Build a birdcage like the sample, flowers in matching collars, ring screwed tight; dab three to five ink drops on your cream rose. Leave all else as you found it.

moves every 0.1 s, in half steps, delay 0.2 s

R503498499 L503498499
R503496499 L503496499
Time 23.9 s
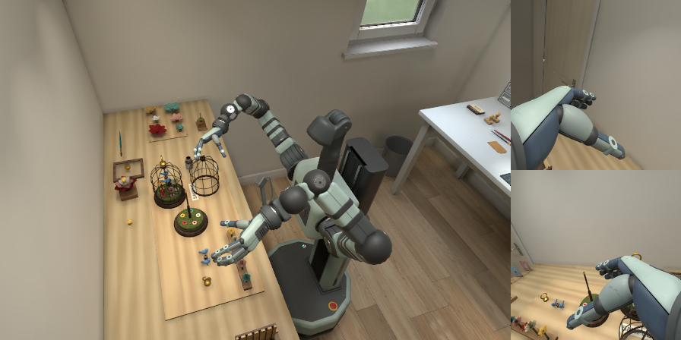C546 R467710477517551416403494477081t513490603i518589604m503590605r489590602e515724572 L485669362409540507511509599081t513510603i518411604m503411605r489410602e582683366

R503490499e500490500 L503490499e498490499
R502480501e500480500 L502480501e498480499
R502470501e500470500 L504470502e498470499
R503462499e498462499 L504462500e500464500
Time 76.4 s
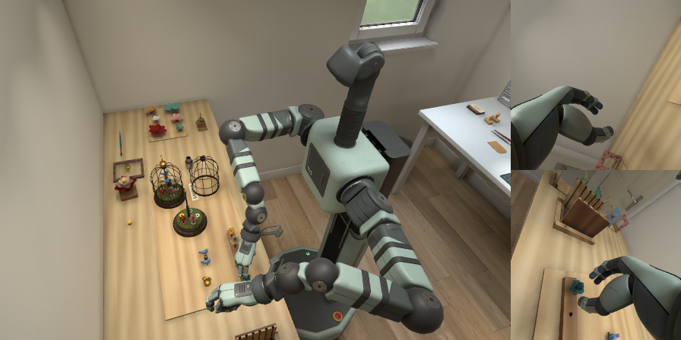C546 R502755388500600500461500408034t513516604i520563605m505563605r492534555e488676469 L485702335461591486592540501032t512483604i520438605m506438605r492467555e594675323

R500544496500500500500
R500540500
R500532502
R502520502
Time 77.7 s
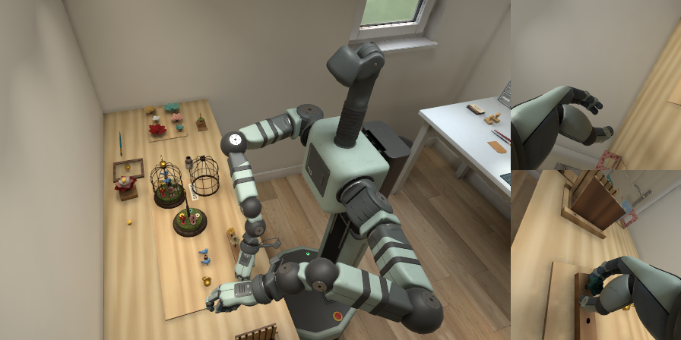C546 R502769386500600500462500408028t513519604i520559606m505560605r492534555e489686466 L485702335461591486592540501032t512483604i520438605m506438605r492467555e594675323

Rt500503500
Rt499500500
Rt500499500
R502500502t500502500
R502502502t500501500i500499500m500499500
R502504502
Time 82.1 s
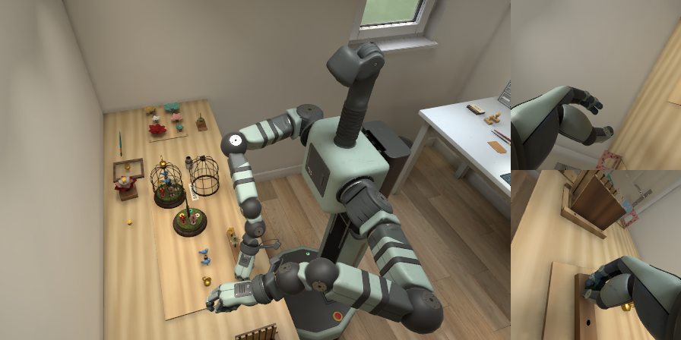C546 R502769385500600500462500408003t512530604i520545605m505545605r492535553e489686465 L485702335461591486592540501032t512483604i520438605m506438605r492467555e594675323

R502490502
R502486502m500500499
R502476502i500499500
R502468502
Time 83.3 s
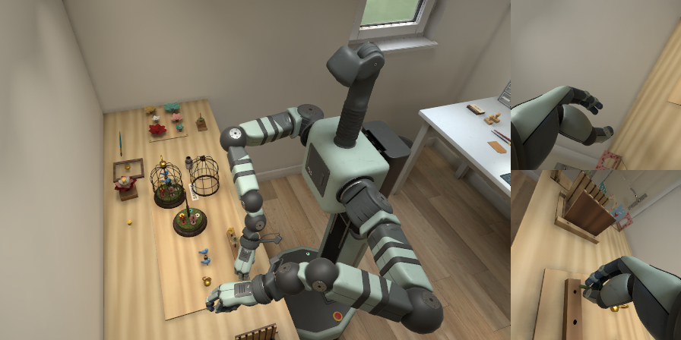C546 R502760385500600500462500408003t512530604i520546605m505546605r492534554e489681466 L485702335461591486592540501032t512483604i520438605m506438605r492467555e593675323

R504494531500504500500m500499500r500500499
R507488555500508500500m500499499
R511484576500512500500
R511482588500514500500
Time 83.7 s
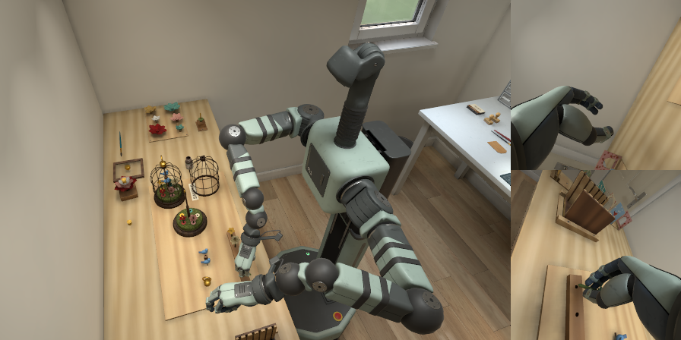C546 R502760389500600500460500408004t512530604i520546605m506546606r492534555e488680468 L485702335461591486592540501032t512483604i520438605m506438605r492467555e594675323

R511482592500516500500e485484553
R507484592500516500500e487486555
R501486589500516500500e489486553
R491488586502516500500
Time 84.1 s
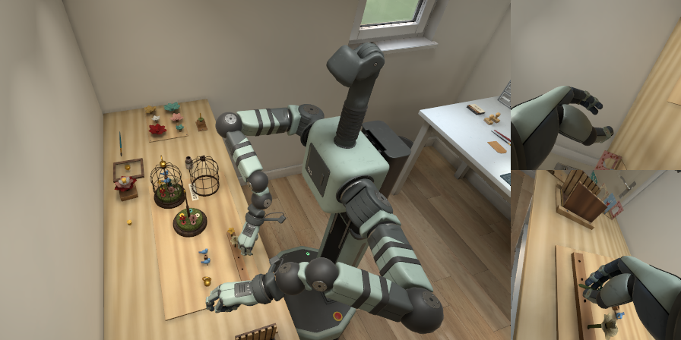C546 R504756408500600499450499413003t512530604i520547605m506546605r492534554e485675479 L485702335461591486592540500032t512483604i520438605m506438605r492467555e594675323

R480492582502516500500
R468494579500516500500
R458496575500516498500
R449498572502518500500e505508593
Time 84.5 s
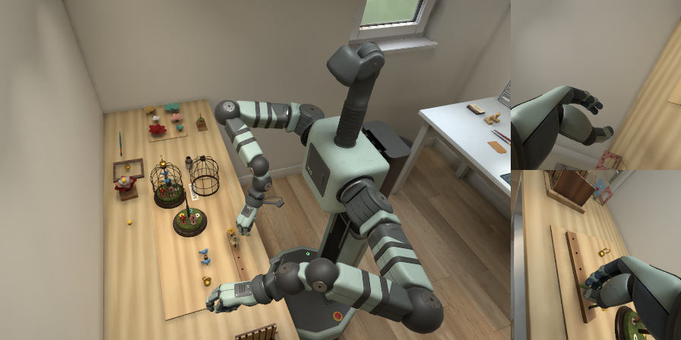C546 R501754426499600500440499420003t512530604i520547605m506546605r492534554e483672492 L485702335461591486592540501032t512483604i520438605m506438605r492467555e594675323

R441500569502518500500e511512594
R437502567500518500500
R433502566500518500500
R434502564500518500500
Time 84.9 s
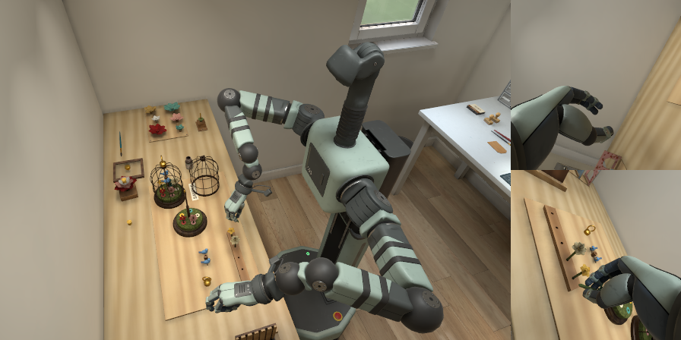C546 R489754441500600500430500429003t512530604i520547605m506546605r492534554e484673512 L485702335461591486592540500032t512483604i520438605m506438605r492467555e594675323

R432502560500518500500
R427500551500516502500
R422498541500516502500
R418494526500516500500e505506511
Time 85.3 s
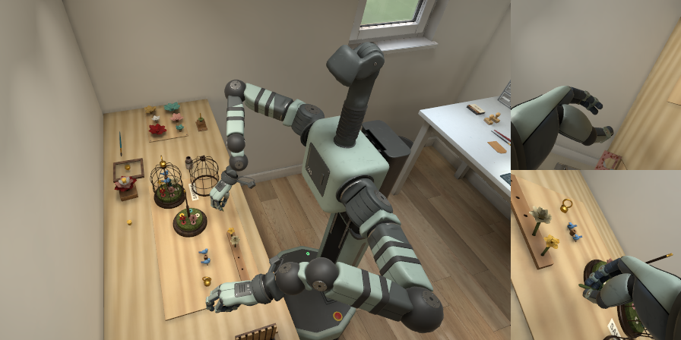C546 R473754454500600500421500439003t512530604i520547605m506546605r492534554e489674530 L485702335461591486592540501032t512483604i520438605m506438605r492467555e594675323

R416492514500516500500
R418494508502514500500
R427498501500512502500
R452510496500508502500
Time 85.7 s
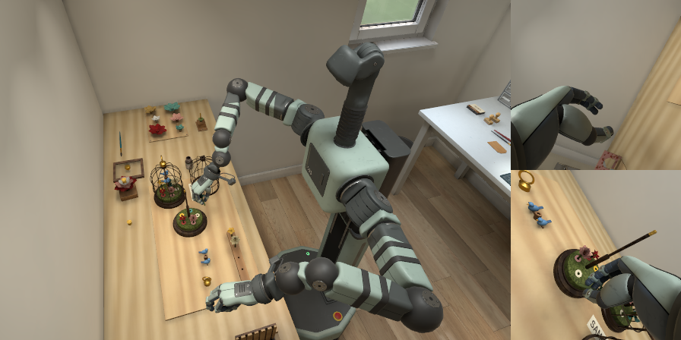C546 R455753459500600500414500448003t512530604i520547605m506546605r492534554e491675534 L485702335461591485592540501032t512483604i520438605m506438605r492467555e594675323

R477522493
R493520495500502500500
R500514496
R502508498
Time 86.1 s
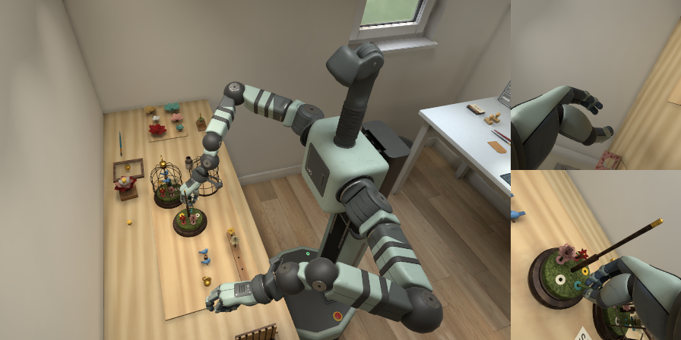C546 R446756458500600500412500453003t512530604i520547605m506546605r492534554e489676529 L485702335461591486592540501032t512483604i520438605m506438605r492467555e594675323

hold
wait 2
R502498502500500502500
R502500502502502502500
R500502502506504503500
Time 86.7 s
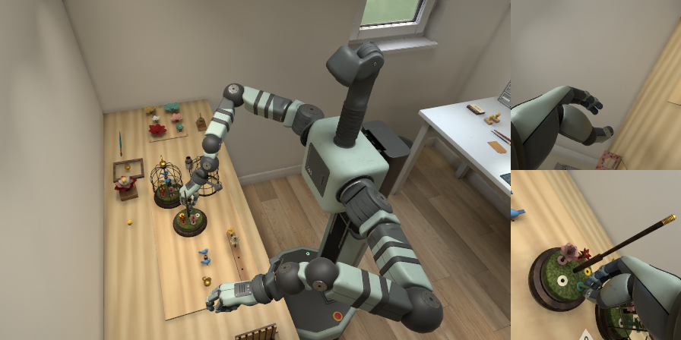C546 R446758457500600500412500453003t512530604i520547605m506546605r492534554e488677528 L485702335461591486592540501032t512483604i520438605m506438605r492467555e594675323

R498502502507504505500
R498502500507506505500
R500502502507506505500
R500502502507506505500
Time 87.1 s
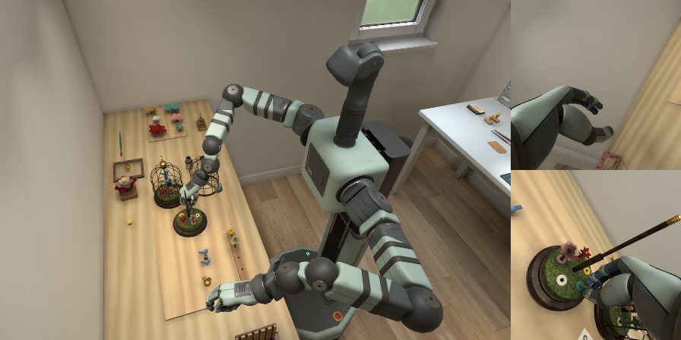C546 R445758457498600503411500455003t512530604i520547605m506546605r492534554e487676525 L485702335461591486592540501032t512483604i520438605m506438605r492467555e594675323

R498502502507506505500
R498502502507506505500
R498504502507506505500
R500502502505504505500
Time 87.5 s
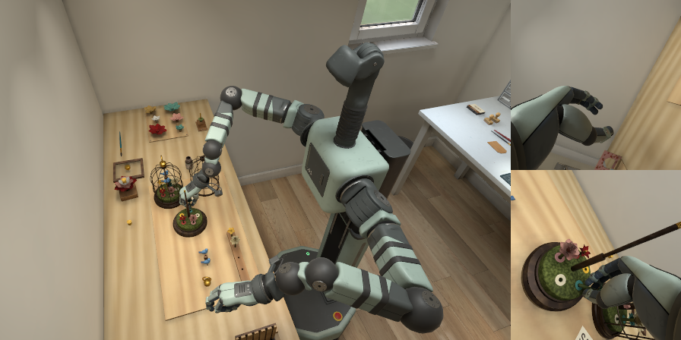C546 R445759457495599509409499459003t512530604i520547605m506546605r492534554e486676521 L485702335461591486592540501032t512483604i520438605m506438605r492467555e594675323

R502500502
R502500502502502500500
Re500508498
R502500500500500500500
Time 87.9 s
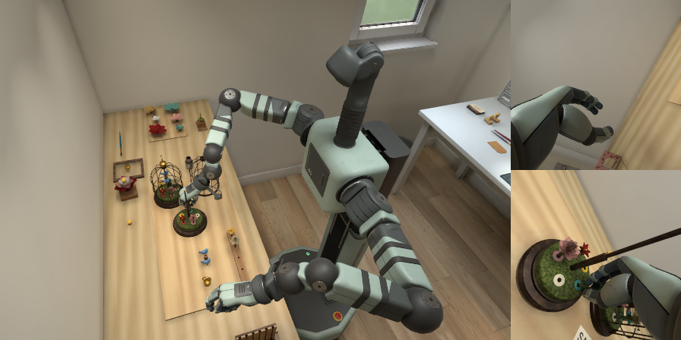C546 R444760458492599513408498462003t512530604i520547605m506546605r492534554e485676518 L485702335461591486592540501032t512483604i520438605m506438605r492467555e594675323

R502500502
hold
hold
hold
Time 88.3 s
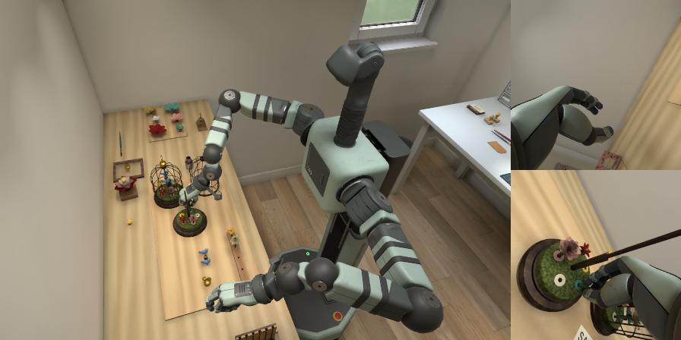C546 R444760458492599514407498462003t512530604i520547605m506546605r492534554e484677518 L485702335461591486592540501032t512483604i520438605m506438605r492467555e594675323

R500500504
R500502504
R500504504
hold
R500502502
R500502500
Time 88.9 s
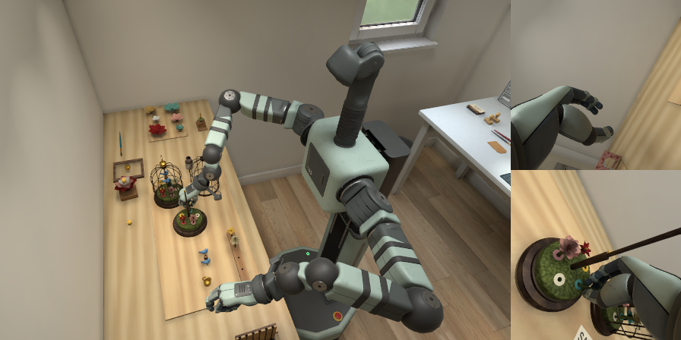C546 R444760458492599514407498462003t512530604i520547605m506546605r492534554e484677518 L485702335461591486592540501032t512483604i520438605m506438605r492467555e594675323

R502502500
hold
hold
hold
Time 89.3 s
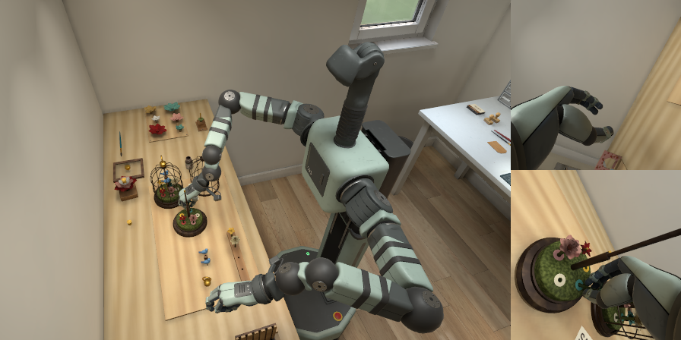C546 R443761458492599514407498462003t512530604i520547605m506546605r492534554e484678517 L485702335461591486592540501032t512483604i520438605m506438605r492467555e594675323

R502500502498500500500
R502500500
R502500500496500500500
R502500500496500498500
R504500500494500497500
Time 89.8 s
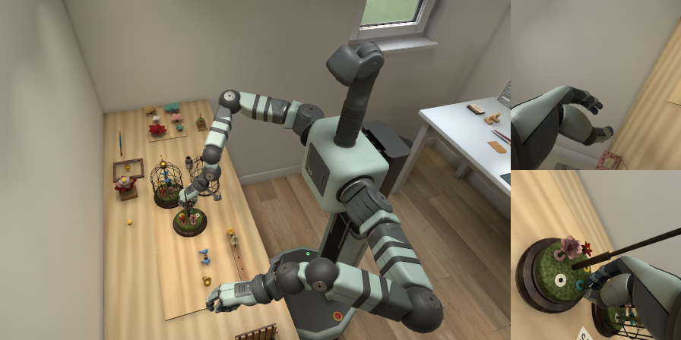C546 R443761457492599513407498462003t512530604i520547605m506546605r492534554e484678518 L485702335461591486592540501032t512483604i520438605m506438605r492467555e594675323

R504500499494500497500
R504500499494500497500i500499500
R502500500494500497500
hold
